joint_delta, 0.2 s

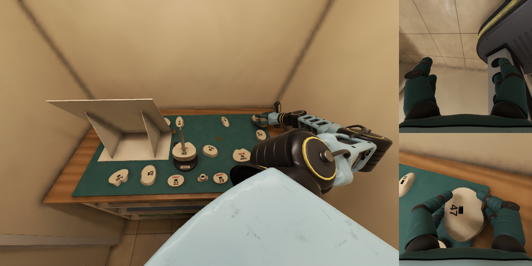R joints 116 126 -137 65 150 -31 13, 249 -750 904, 76 -23 -61, -37 -92 -11, 40, tips 19 -30 130, 19 27 130, -19 46 131, -19 -48 131. L joints -7 20 -83 22 -83 21 -62, -79 289 505, -42 -12 -90, 62 -76 -19, 112, tips 19 66 131, 19 -66 131, -19 -66 131, -19 66 131. Torso joints 784. Base. Head -46 50. Camera 103 -57 1479, 45 -45 -77, -72 -70 0

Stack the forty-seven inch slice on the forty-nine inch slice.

R495502509505491498509499t500499500i500500500m500488500r500512500 L501512487522487496528500 T499 B500500500
